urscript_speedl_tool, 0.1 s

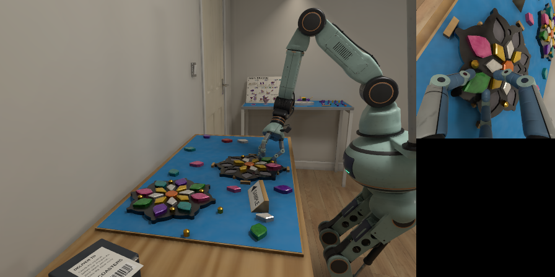R 231 387 1101, -39 77 -50, -92 -31 24, 40, tips 0 -30 146, 21 12 146, -26 15 147. Base. Camera 433, -1 26 96, 100 3 0

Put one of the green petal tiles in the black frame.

speedl(in_tool([-0.003, -0.003, 0.005, 0.00, 0.00, 0.00]), a=5)
rq_move(186)
set_thumb([0.000, -0.024, 0.006])
set_index([0.000, 0.000, 0.000])
set_middle([-0.014, 0.025, 0.010])
set_base([0.000, 0.000, 0.00])
